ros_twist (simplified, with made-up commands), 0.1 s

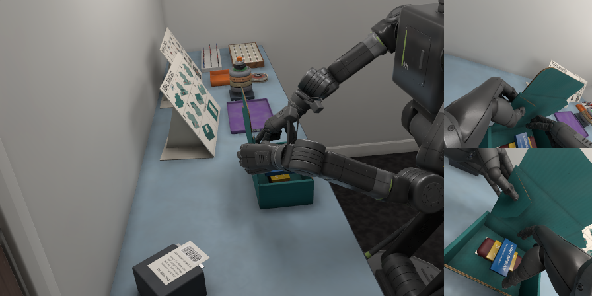R 477 89 1007, 0 2 -100, 100 2 0, 96, tips 15 -11 123, 23 104 125, 6 104 125, -10 40 65, -22 40 58. L 560 178 1079, 0 -93 -37, -100 -2 6, 1, tips 17 -36 122, 20 -52 125, 5 -52 123, -12 -53 119, -28 -54 108. Base. Camera 636 1140 1617, 1 -88 -48, -100 4 -8

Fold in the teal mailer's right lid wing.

right_twist: {linear: {x: -0.004, y: -0.003, z: 0.002}, angular: {x: 0.02, y: 0.02, z: 0.01}}
right_gripper: {position: 0.096}
right_thumb: {thumb_x: 0.000, thumb_y: 0.000, thumb_z: 0.000}
right_index: {index_x: 0.000, index_y: 0.000, index_z: 0.000}
right_middle: {middle_x: 0.000, middle_y: 0.000, middle_z: 0.000}
right_ring: {ring_x: 0.000, ring_y: 0.000, ring_z: 0.000}
right_little: {little_x: 0.000, little_y: 0.000, little_z: 0.000}
left_twist: {linear: {x: 0.000, y: 0.000, z: 0.000}, angular: {x: 0.00, y: 0.00, z: 0.00}}
left_gripper: {position: 0.000}
left_thumb: {thumb_x: 0.000, thumb_y: 0.000, thumb_z: 0.000}
left_index: {index_x: 0.000, index_y: 0.000, index_z: 0.000}
left_middle: {middle_x: 0.000, middle_y: 0.000, middle_z: 0.000}
left_ring: {ring_x: 0.000, ring_y: 0.000, ring_z: 0.000}
left_little: {little_x: 0.000, little_y: 0.000, little_z: 0.000}
cmd_vel: {linear: {x: 0.000, y: 0.000}, angular: {z: 0.00}}
